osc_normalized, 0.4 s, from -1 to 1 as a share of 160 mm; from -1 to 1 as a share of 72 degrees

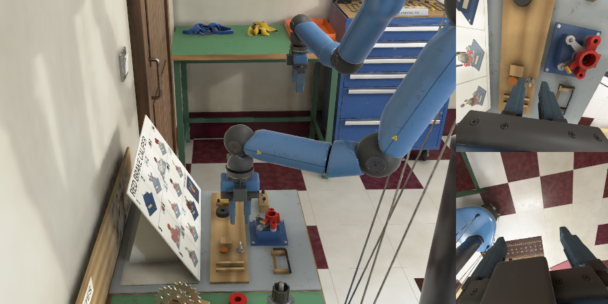R 243 -703 175, 0 0 -100, 0 -100 0, 94. L 497 42 95, 0 0 -100, -100 2 0, 26. Base. Camera 556 1164 881, -2 -88 -47, -100 3 -1

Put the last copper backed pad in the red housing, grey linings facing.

[0.000, 0.000, 0.000, 0.000, 0.000, 0.000, -1.00, 0.247, 0.170, -0.170, 0.000, 0.000, 0.000, 0.45, 0.000, 0.000, 0.000]
